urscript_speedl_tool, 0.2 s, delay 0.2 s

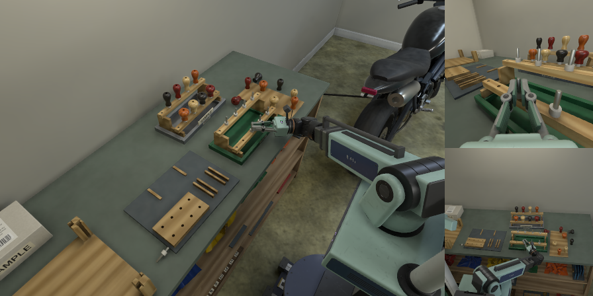R 130 781 838, -100 -3 -3, -3 0 100, 7. Base. Camera 1732, -1 74 68, 100 1 0

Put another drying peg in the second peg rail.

speedl(in_tool([0.000, 0.000, 0.000, 0.00, 0.00, 0.00]), a=5)
rq_move(192)
set_base([0.000, 0.000, 0.00])
